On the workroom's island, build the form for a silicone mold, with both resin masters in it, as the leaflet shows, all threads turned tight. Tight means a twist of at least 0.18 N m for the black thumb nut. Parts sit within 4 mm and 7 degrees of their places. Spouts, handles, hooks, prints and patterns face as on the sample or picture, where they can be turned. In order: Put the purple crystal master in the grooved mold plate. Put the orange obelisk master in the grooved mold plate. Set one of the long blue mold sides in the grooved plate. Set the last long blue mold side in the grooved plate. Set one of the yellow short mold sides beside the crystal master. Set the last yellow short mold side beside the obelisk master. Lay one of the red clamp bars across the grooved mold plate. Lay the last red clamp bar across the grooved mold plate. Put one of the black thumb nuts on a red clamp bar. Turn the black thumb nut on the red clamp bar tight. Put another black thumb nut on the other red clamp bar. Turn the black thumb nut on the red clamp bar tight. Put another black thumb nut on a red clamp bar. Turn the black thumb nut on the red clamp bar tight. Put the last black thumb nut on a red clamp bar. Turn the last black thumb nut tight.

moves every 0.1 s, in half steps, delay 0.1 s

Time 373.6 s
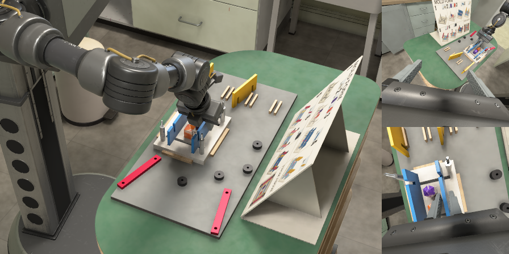C543 R509803570517592535590500457018e469709499 L545745676522559422404500472110e481727761

hold
hold
hold
hold
R500488500
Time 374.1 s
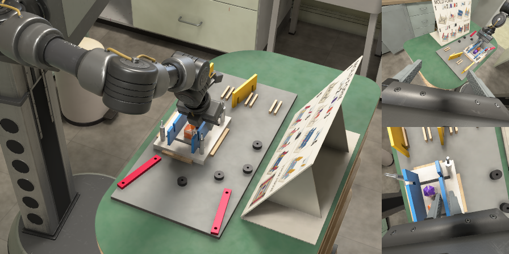C543 R509803570517592535590500457018e469709499 L545745676522559422404500472110e481727761

R500472500
R503452506
R508438513500502500500
R520432529500506500500
R531436547500508500513
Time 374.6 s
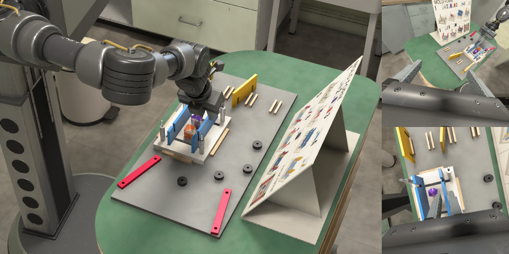C543 R511793571517592535590500456018e468703499 L545745676522559422404500472110e481727761

R545454567500510500500e536464564
R556474581500512500500
R563494590500514500500
R564508594500516500500
R562524592500516500500
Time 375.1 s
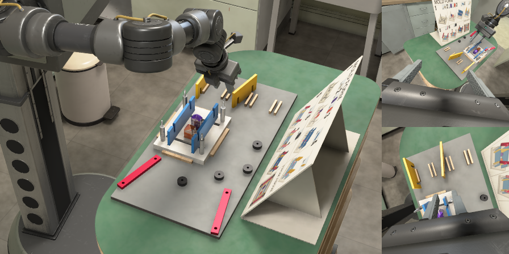C543 R524785590520592533585500447031e478696516 L545745676523559422404500472110e481727761

R559532587500516498500
R553538576500514498500
R544536563500512498500
R530530543500508498500
R519522527500506498500
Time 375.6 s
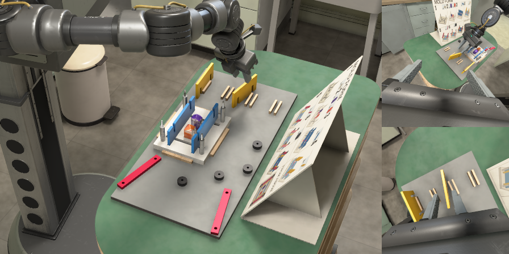C543 R537793610524592530578500437031e487705540 L545745676522559422404500472110e481727761

R508512511
R502504502
hold
hold
hold
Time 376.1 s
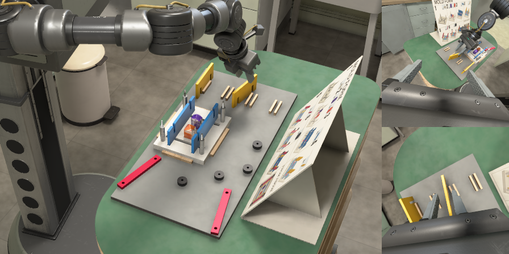C543 R539795612525592529577499436031e488707545 L545745676522559422404500472110e481727761

R500510500
R500520500
R500534498
R502540498
R500534500
R500520500
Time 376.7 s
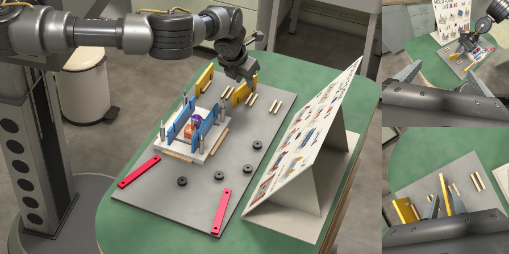C543 R539801612525592529577499436031e488712545 L545745676522559422404500472110e481727761

hold
hold
R498500500
hold
hold
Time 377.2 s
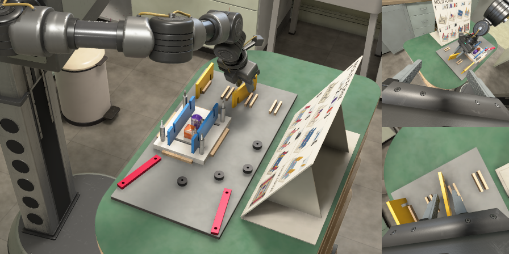C543 R539804612525592529577499436031e488714546 L545745676522559422404500472110e481727761

hold
R500500500502500500468
hold
hold
hold
hold
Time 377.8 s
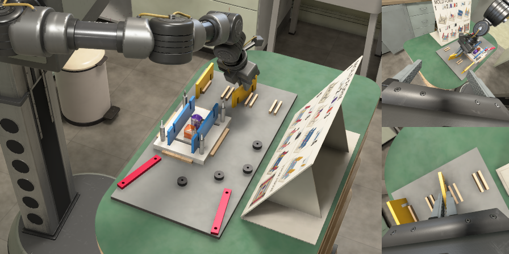C543 R539804612525592530577500436006e488714545 L545745676522559422404500472110e481727761

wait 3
R500488498
R500474498500502500500
R495458495500508500500
R488446488500516500500
R478440480500530500500e494452479
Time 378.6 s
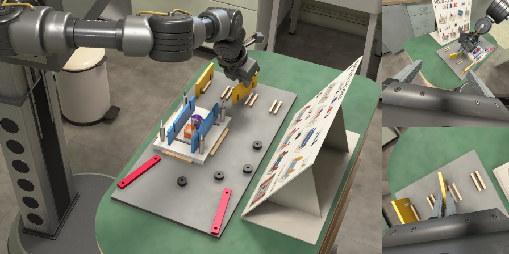C543 R539800612526592530575500434006e488711544 L545745676522559422404500472110e481727761

R468440471500542502500
R459448465500550502500
R454454460500558502500
R451460454498562500500
R449466455498562500500
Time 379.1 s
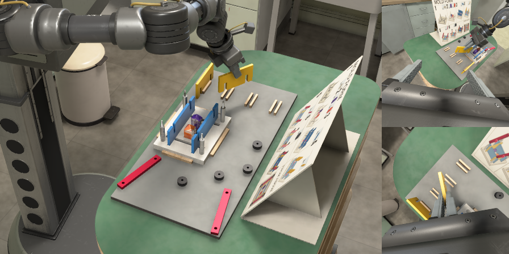C543 R530786604535592518546501411006e486700538 L545745676522559422404500472110e481727761

R448468453498560500500e493458507
R447470453500562500500e489438518
R444474449500562500500e485422529
R442480452498560502500e484426535
R445494455498554502500e487442537
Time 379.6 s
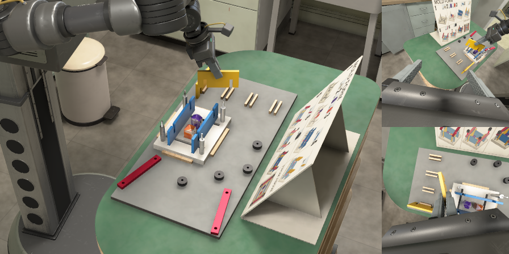C543 R517777592540592498493501400006e483687540 L545745676522559422404500472110e481727761

R454512462498546502500e492466534
R468528471500534502500e501496526
R481536483500522502500
R488536492500510500500
R495528497
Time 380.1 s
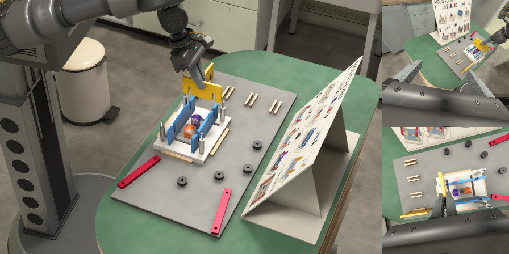C543 R507781584536592484459500409006e482681547 L545745676522559422404500472110e481727761

R498514498
hold
hold
R500500500
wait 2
R500500500
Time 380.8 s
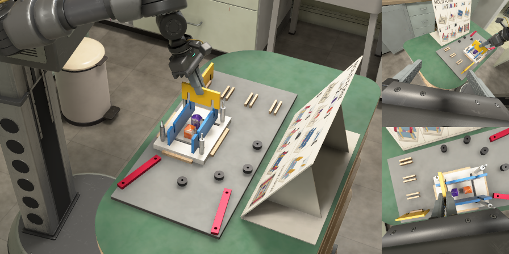C543 R507785583536592484457500409006e484684547 L545745676522559422404500472110e481727761

R500504500
R500508500
R500512500
R500512500
R500512500
R500512500
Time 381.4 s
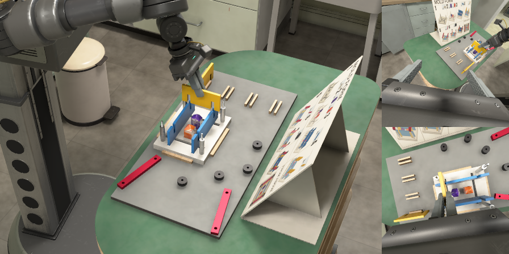C543 R507787584536592484458500409006e484686548 L545745676522559422404500472110e481727761

R500512500
R500510500
R500510500
R498512500
R498512498
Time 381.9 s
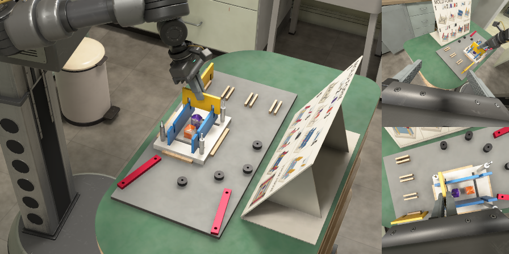C543 R507790584536592484457500409006e485688548 L545745676522559422404500472110e481727761

R500512498
R500510500
R500512500
R500512500
R500512498
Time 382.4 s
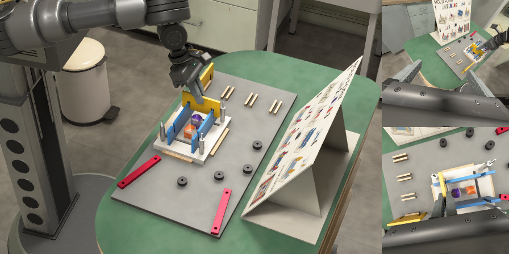C543 R507793584536592484458500409006e486691548 L545745676522559422404500472110e481727761

R500510498
R500510500
R500512500
R498512500
R498512500
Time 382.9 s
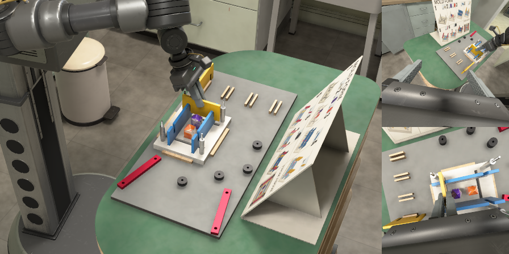C543 R507796584536592484457500409006e486694549 L545745676522559422404500472110e481727761

R498510500
R500512500
R500512500
R500512500
R500510500
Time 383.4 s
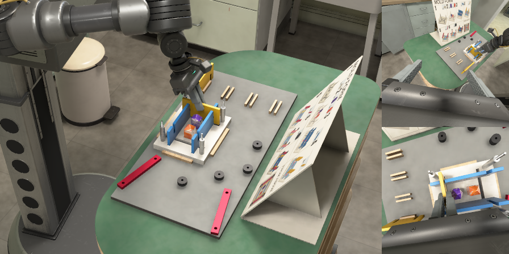C543 R507799584536592484458500409006e487697549 L545745676522559422404500472110e481727761

R500510500
R500508500
hold
hold
R500502500500502500510
R500500500500500500507
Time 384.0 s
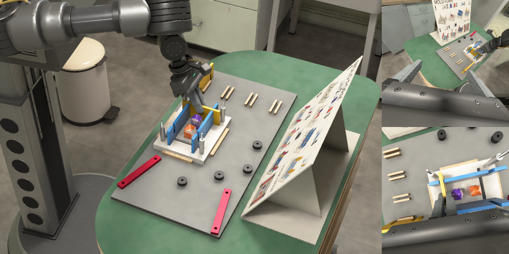C543 R507801584536592483457500410006e487698549 L544745676522559422404500472110e481727761

hold
hold
hold
hold
hold
R500488500
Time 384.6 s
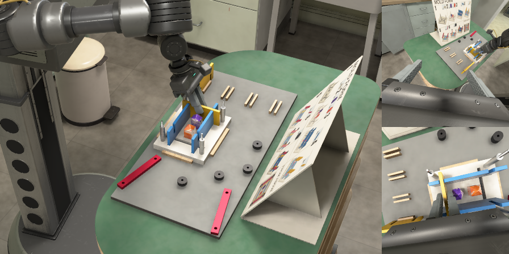C543 R507801584536592483457500410013e487698549 L545745676522559422404500472110e481727761

R500476500
R501458506500492500500e491458498
R501446514500480502500
R503434528500464502500
R503434540500452502518
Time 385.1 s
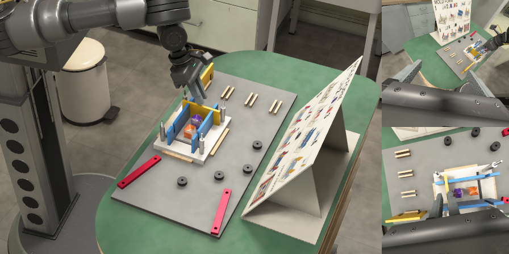C543 R507792586537592487466500406013e486691549 L545745676522559422404500472110e481727761

R506444554500440500500
R508458566500430502500
R508476574500426502500
R509490580500424502500e501506496
R507508580500424502500e507520503
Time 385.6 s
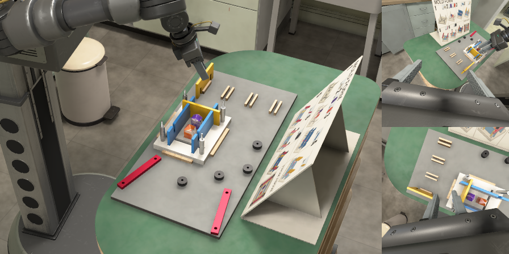C543 R509781601537593508522500402031e483684544 L544745676522559422404500472110e481727761

R504522579500424502500e511532506
R503538571500426500500e514542510
R501546561500428500500
R499548549500436500500
R499544537500446500500
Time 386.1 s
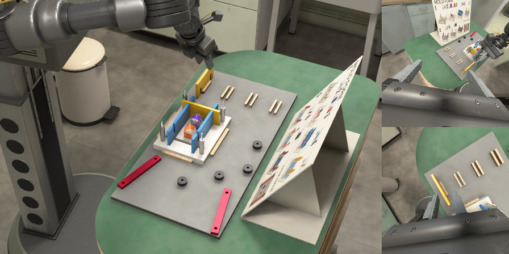C543 R510789619523593528576500435031e486691547 L545745676522559422404500472110e481727761

R498534525500460500500
R499522514500474500500
R499510508
R500502502502496500500
hold
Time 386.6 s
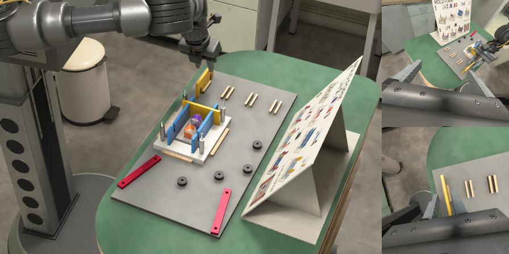C543 R510795624515593532590500457031e487698550 L545745676522559422404500472110e481727761

hold
hold
hold
R498510500
R498522500
R498534500498500500500
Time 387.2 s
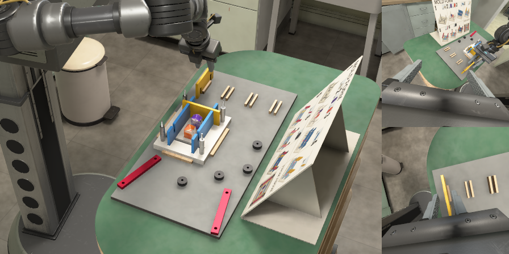C543 R510796624515593533590500457031e487699549 L545745676522559422404500472110e481727761

R500540498
R500534498
R500522500
hold
hold
